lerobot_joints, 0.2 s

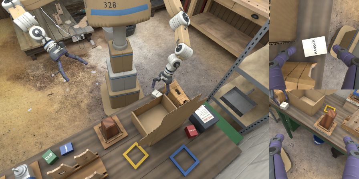R joints 18 76 -18 118 -45 2 155, 432 -312 280, 56 56 -60, 76 -64 11, 126, tips 0 -74 146, 0 74 147. L joints 61 11 -60 35 -64 -18 123, 516 151 58, 15 -31 -94, -89 -45 0, 80, tips 0 49 147, 0 -48 147. Torso joints 706. Base. Camera 1037 -179 896, -55 17 -81, 25 97 4
{"right_j1.pos": 17.5, "right_j2.pos": 75.6, "right_j3.pos": -18.1, "right_j4.pos": 117.8, "right_j5.pos": -44.9, "right_j6.pos": 2.1, "right_j7.pos": 154.7, "right_grip.pos": 100, "right_thumb_x.pos": 0.0, "right_thumb_y.pos": -74.4, "right_thumb_z.pos": 146.1, "right_index_x.pos": 0.0, "right_index_y.pos": 73.7, "right_index_z.pos": 146.7, "left_j1.pos": 61.0, "left_j2.pos": 10.8, "left_j3.pos": -60.5, "left_j4.pos": 35.1, "left_j5.pos": -63.5, "left_j6.pos": -17.8, "left_j7.pos": 123.4, "left_grip.pos": 63, "left_thumb_x.pos": 0.0, "left_thumb_y.pos": 48.7, "left_thumb_z.pos": 146.5, "left_index_x.pos": 0.0, "left_index_y.pos": -47.9, "left_index_z.pos": 146.6, "t1.pos": 706.1, "forward.pos": 0.0, "left.pos": 0.0, "turn_left.pos": 0.0}

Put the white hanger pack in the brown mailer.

{"right_j1.pos": 17.5, "right_j2.pos": 75.6, "right_j3.pos": -18.1, "right_j4.pos": 117.8, "right_j5.pos": -44.9, "right_j6.pos": 2.1, "right_j7.pos": 154.8, "right_grip.pos": 100, "right_thumb_x.pos": 0.0, "right_thumb_y.pos": -74.4, "right_thumb_z.pos": 146.1, "right_index_x.pos": 0.0, "right_index_y.pos": 73.6, "right_index_z.pos": 146.8, "left_j1.pos": 61.2, "left_j2.pos": 6.7, "left_j3.pos": -62.3, "left_j4.pos": 24.8, "left_j5.pos": -59.3, "left_j6.pos": -14.1, "left_j7.pos": 117.6, "left_grip.pos": 59, "left_thumb_x.pos": 0.0, "left_thumb_y.pos": 47.9, "left_thumb_z.pos": 146.5, "left_index_x.pos": 0.0, "left_index_y.pos": -43.0, "left_index_z.pos": 146.6, "t1.pos": 706.1, "forward.pos": 0.0, "left.pos": 0.0, "turn_left.pos": 0.0}
